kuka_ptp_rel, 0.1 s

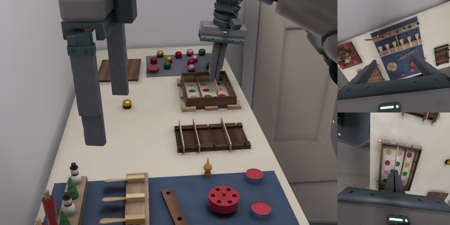R joints 134 52 -112 132 111 -82 -25, 448 -244 57, 14 -1 -99, 97 17 14, 2. L joints 151 36 -138 63 132 -108 13, 583 432 303, 0 0 -100, 0 -100 0, 128. Torso joints 391. Base. Camera 438 910 563, 11 -87 -48, -99 -12 -3

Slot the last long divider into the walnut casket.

R: PTP_REL {A1 -0.30, A2 0.14, A3 0.05, A4 -0.09, A5 -0.06, A6 0.38, A7 -0.08}
R: GRIP(0.0)
